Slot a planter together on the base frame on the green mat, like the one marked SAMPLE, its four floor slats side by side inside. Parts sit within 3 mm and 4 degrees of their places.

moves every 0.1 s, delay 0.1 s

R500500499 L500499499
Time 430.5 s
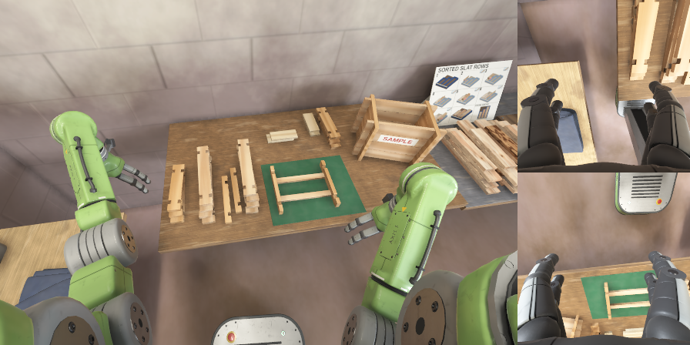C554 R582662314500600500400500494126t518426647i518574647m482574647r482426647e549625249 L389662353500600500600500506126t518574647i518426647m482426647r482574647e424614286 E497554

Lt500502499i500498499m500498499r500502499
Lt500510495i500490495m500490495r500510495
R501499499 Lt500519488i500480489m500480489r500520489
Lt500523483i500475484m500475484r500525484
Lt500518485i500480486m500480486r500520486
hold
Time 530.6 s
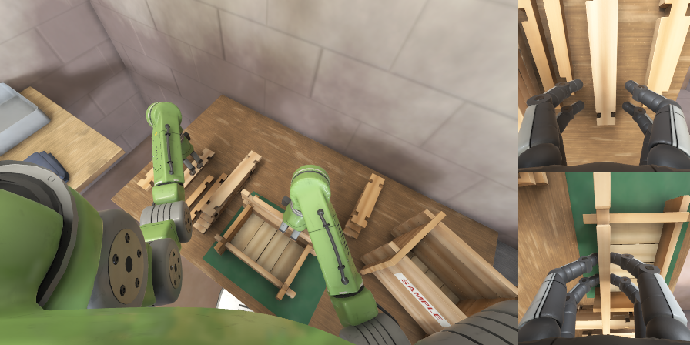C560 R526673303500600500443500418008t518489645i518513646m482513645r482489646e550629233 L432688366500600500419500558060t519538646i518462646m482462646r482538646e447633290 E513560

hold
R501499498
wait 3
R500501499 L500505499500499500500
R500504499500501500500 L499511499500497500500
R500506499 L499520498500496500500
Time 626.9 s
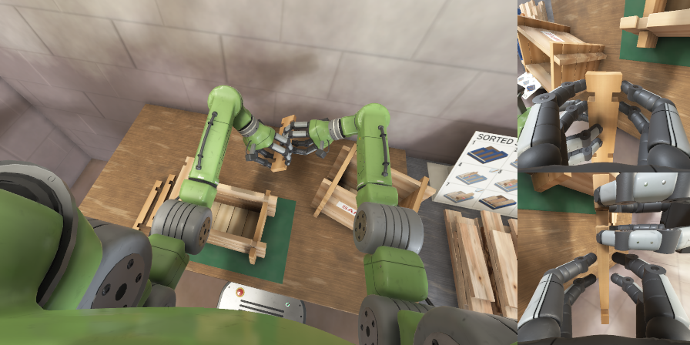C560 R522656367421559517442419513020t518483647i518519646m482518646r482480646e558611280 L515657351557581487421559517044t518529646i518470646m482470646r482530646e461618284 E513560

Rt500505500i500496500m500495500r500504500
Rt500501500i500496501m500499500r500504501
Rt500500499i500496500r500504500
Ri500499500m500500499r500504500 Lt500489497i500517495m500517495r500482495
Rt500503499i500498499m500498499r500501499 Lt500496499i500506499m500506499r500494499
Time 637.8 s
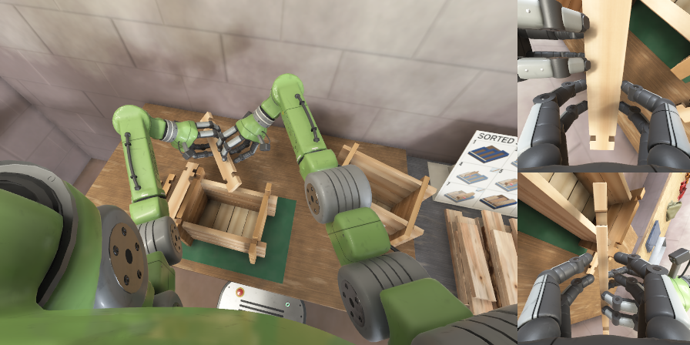C560 R475654352435571472435429471028t518477646i518522647m482523646r482477646e534602294 L463656365565571528435571472044t518530646i518470646m482470646r482530646e447619275 E513560

Rt500504500i500495500m500496500r500504500
Rt500504500i500495500m500496500r500504500
Rt500504500i500495500m500496500r500504500
Rt500504500i500495500m500496500r500504500
Rt500504500i500495500m500496500r500504500
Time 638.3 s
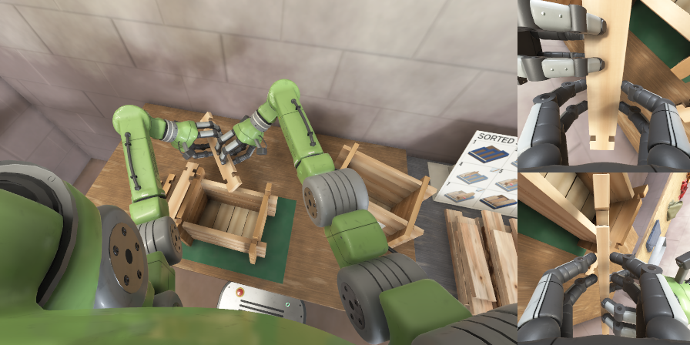C560 R474655351435571473435429471015t518484646i518515647m482518646r482483646e534603294 L463656365565571528435571472044t518530646i518470646m482470646r482530646e447619275 E513560

Rt500504501i500499500m500496501r500504501
Rt500499500m500496500r500504500
Ri500500499m500495500r500500501 L501499498t500490498i500515496m500515496r500485496
Rt500513494i500479491m500483492r500517492 L501498498t500497499i500505499m500505499r500495499
Rt500526487i500464479m500467480r500534480 L500498498t500501500i500499500m500499500r500501500
Rt500534480i500455467m500456467r500545467 Lt500501500i500499500r500501500
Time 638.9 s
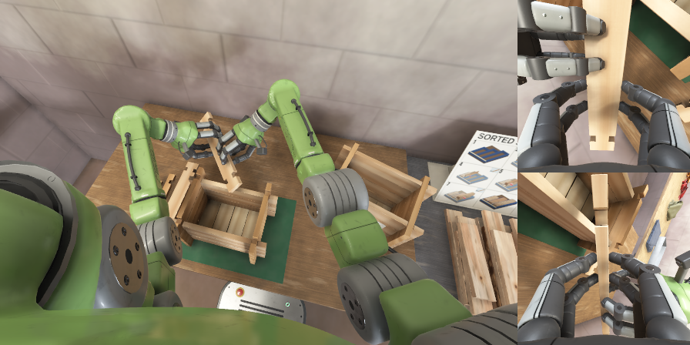C560 R474655351435571473435429471010t518486646i518512646m482513646r482487647e534603294 L463656365565571528435571472046t518531646i518470646m482470647r482531647e447619275 E513560

Rm500457468r500543468 Lt500501500i500498500m500498500r500501500
Ri500456468r500542469 Lt500502500i500498500m500498500r500502500
R501498498 Lt500506500i500494500m500494500r500506500
R503497494501498498500 L498496497i500494500m500494500r500506500
R507497489502494495500 L494492496r500505500
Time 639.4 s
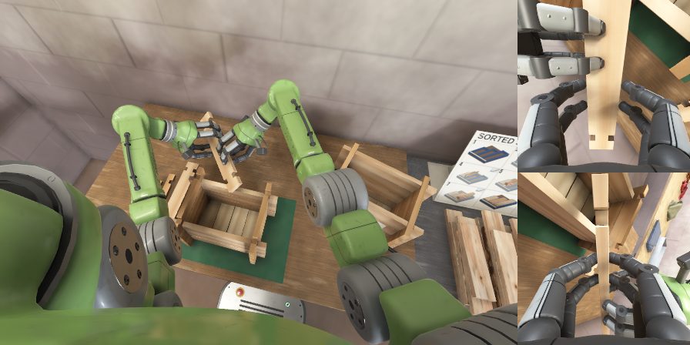C560 R474655351435571472435429471008t518488646i518512646m482512646r482488646e534603294 L463656365565571528435571472052t518534646i518466646m482466647r482533647e447619275 E513560

R512495481505489492500 L488484493
R515493474507484489500 L481479490
R517492469509482487500 L473475489500502500500t500501500e491494505
R518493468509481486500 L468480490500504500500
R519495467510480487500 L465498498500510500500
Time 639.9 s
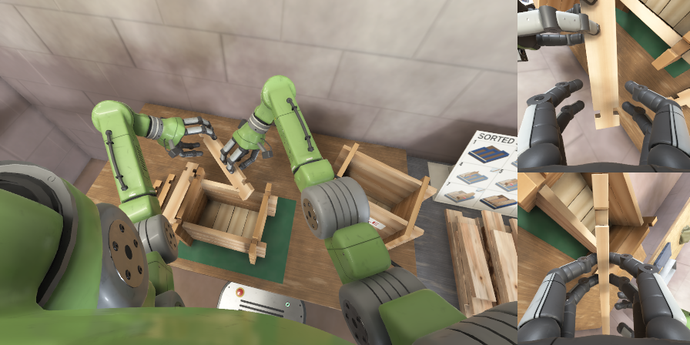C560 R480653342453582469433443452008t518488646i518512646m482512646r482488646e533602287 L454648362565571528435571472060t518538646i518462646m482461647r482538647e445616275 E513560

R520497468511480488500 L467518506500515500500
R520499468511480488500 L474524510500515500500
R519499469512480489500 L483520508500511501500
R515497476513480490500e501502471 L493511503
R509495485514480491500
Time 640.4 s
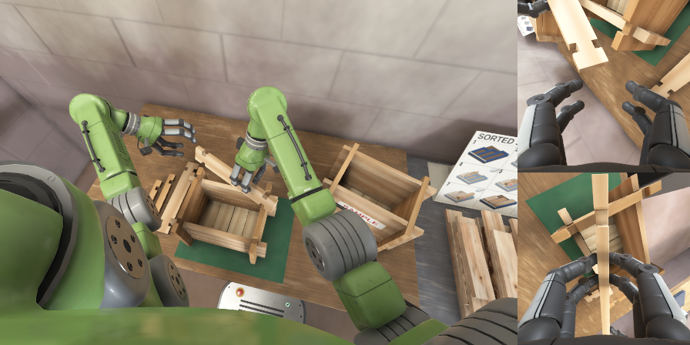C560 R491653326482595476445470422008t518488646i518512646m482512646r482488646e534605270 L440654364570570513432572486061t518539646i518462646m482461647r482538647e435613288 E513560

R498493501514481492500e491500494 L502498497
R490494514513482493500e486502505 L501499498e500500500
R487495518510486495500 L500500500500500500500
R490500514508490497500
R495504507
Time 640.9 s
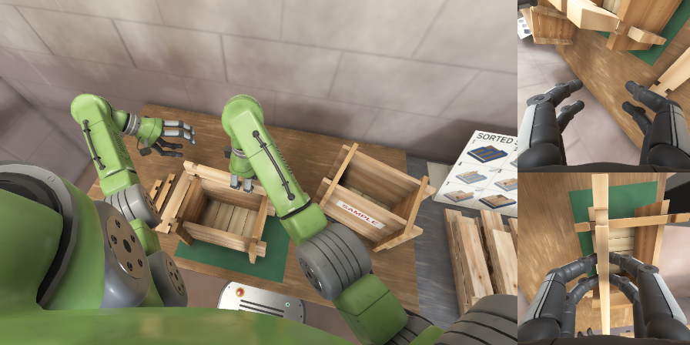C560 R489650329500600497473497404008t518488646i518512646m482512646r482488646e529607268 L439655365570570513431571487061t518539646i518462646m482461647r482538647e434613290 E513560

R500507500 L501498498
R502505497
R502503498
hold
hold
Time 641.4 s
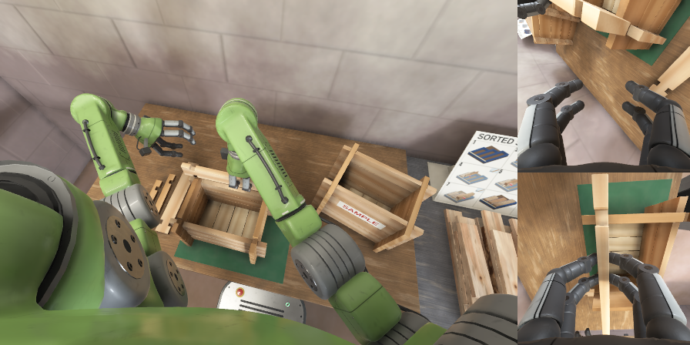C560 R488653331500600500475500403008t518488646i518512646m482512646r482488646e529609267 L439655364570571513431571487061t518539646i518462646m482461647r482538647e434613289 E513560

hold
hold
R501499498
hold
hold
